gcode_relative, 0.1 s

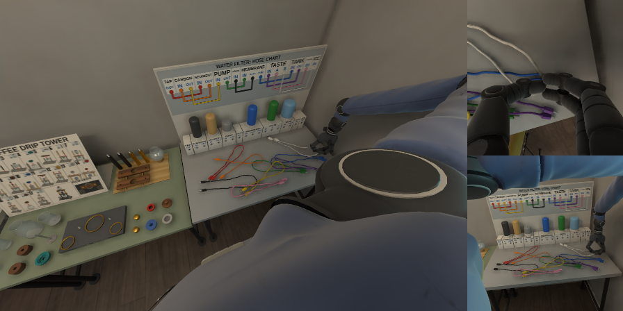R 363 -918 60, 0 1 -100, -69 -73 0, 0, tips 0 -10 160, 15 5 160, -15 6 161. Base. Head -34 52. Camera 114 -55 907, 51 -35 -79, -57 -82 -1

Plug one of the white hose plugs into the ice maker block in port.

G91 G1 X13.5 Y-13.1 Z-9.7 A0.0 B0.0 C0.6 S0.3
